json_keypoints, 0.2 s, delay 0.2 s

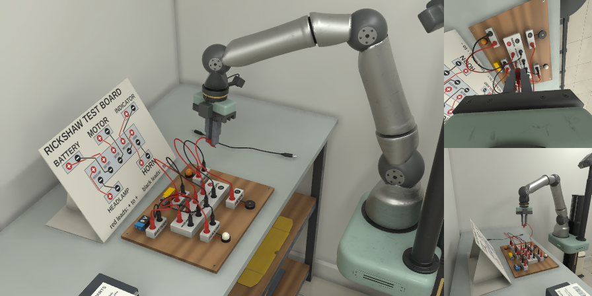R 512 163 219, 3 13 -99, -97 23 0, 10. Camera -100 1265 1048, 39 -73 -56, -89 -46 -2
{"arm": {"points": [508.2, 147.8, 338.0, 526.3, 159.5, 219.0, 496.8, 166.3, 219.1]}}

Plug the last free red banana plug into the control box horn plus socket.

{"arm": {"points": [508.0, 92.0, 285.7, 534.0, 134.0, 175.8, 514.9, 141.0, 175.9]}}
